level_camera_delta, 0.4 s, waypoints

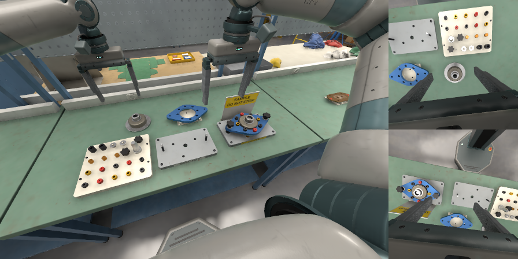R 102 255 383, 0 100 0, -95 0 -33, 128. L -303 300 461, 0 100 0, -94 0 -33, 128. Base. Camera 528, 0 74 67, 100 0 0

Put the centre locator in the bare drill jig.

R499500500500500500500 L499500500500500500500 B503426479
